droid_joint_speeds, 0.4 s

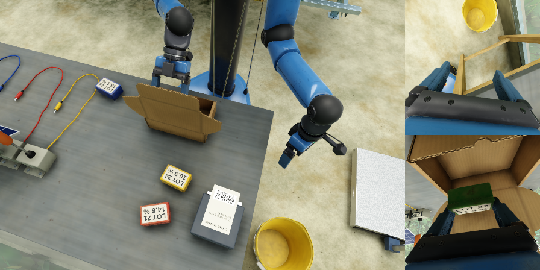R joints -44 2 113 -22 -79 31, 482 53 930, 66 12 -74, -17 98 0, 81. L joints 38 8 97 2 -98 -152, 427 474 830, 12 4 -99, 90 -42 9, 94. Torso joints 694. Base. Camera 810 343 1537, -39 -21 -90, -46 89 0

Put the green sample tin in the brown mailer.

[0.03, 0.00, -0.21, 0.00, 0.21, 0.06, 0.23, 0.00, 0.00, 0.00, 0.00, 0.00, 0.00, 0.00, 0.000, 0.000, 0.000, 0.000]
